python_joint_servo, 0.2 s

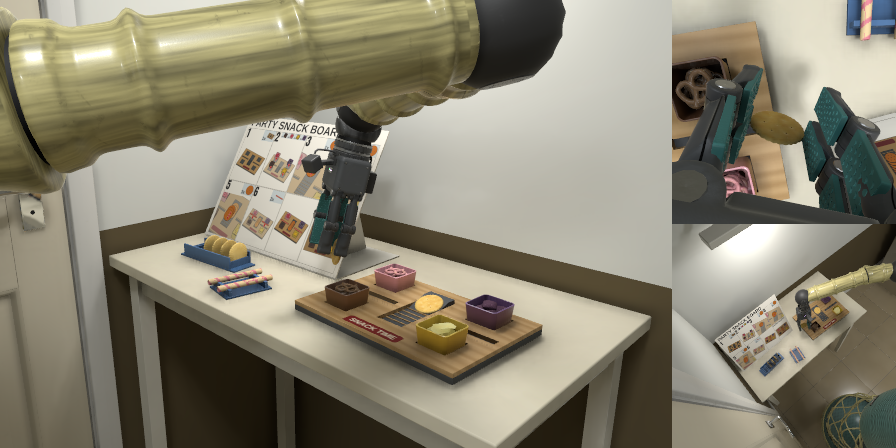R joints 103 37 68 97 -66 -76 -94, 737 -110 103, -21 14 -97, 55 83 1, 45. Torso joints 657. Base. Camera -22 -773 417, 73 63 -27, 65 -76 0
arm.servo_j([1.801, 0.654, 1.196, 1.692, -1.151, -1.322, -1.636])
arm.gripper.move(0.045)
torso.move(0.657)
base.move(0.000, 0.000, 0.000)

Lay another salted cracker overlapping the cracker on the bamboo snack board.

arm.servo_j([1.788, 0.721, 1.193, 1.663, -1.138, -1.405, -1.877])
arm.gripper.move(0.041)
